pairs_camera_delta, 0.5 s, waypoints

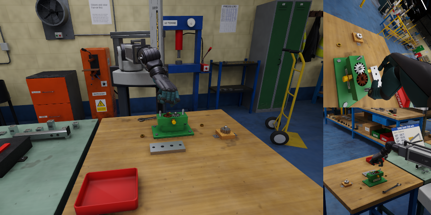R 23 -5 749, -10 97 24, 72 24 -65, 15, tips 17 24 104, 17 71 106, 6 36 87, -9 32 78, -18 32 70. Base. Camera 394, -2 -93 -36

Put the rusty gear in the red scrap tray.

position x=+0 y=+5 z=+15 rotation rx=+0.1 ry=-2.3 rz=-0.7 grip=-6 thumb thumb_x=+0 thumb_y=+3 thumb_z=+0 index index_x=+0 index_y=-4 index_z=-1 middle middle_x=+1 middle_y=+0 middle_z=+0 ring ring_x=+0 ring_y=+0 ring_z=-1 little little_x=+1 little_y=+0 little_z=+0 | base forward=+0 left=+0 turn_left=+0.0
